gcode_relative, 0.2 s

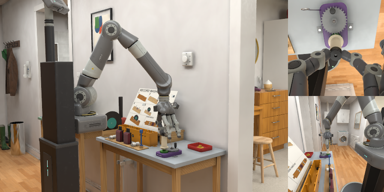R 402 -278 135, 0 0 -100, -16 -99 0, 18, tips 0 -22 176, 30 98 175, 0 19 178, -30 97 175. Camera -768 -1559 501, 62 78 -9, 78 -63 -1

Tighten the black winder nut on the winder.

G91 G1 X0.0 Y0.0 Z0.0 A0.1 B-0.1 C-22.5 S3.7
M100 (index) 0.0 -2.7 1.6
M100 (ring) 0.0 -2.1 0.7
